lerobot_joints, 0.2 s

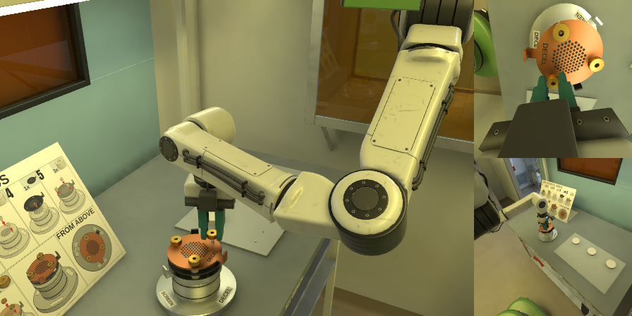R joints -85 53 95 108 -53 -97 -124, 686 135 137, 0 0 -100, 98 21 0, 21. Torso joints 550. Base. Camera 397 835 688, 29 -85 -45, -95 -32 0
{"j1.pos": -85.0, "j2.pos": 52.9, "j3.pos": 94.7, "j4.pos": 107.5, "j5.pos": -53.2, "j6.pos": -96.7, "j7.pos": -123.7, "grip.pos": 22, "t1.pos": 550.1, "forward.pos": 0.0, "left.pos": 0.0, "turn_left.pos": 0.0}

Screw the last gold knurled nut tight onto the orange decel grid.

{"j1.pos": -84.9, "j2.pos": 52.9, "j3.pos": 94.6, "j4.pos": 107.6, "j5.pos": -53.2, "j6.pos": -96.9, "j7.pos": -123.8, "grip.pos": 17, "t1.pos": 550.1, "forward.pos": 0.0, "left.pos": -0.1, "turn_left.pos": 0.0}
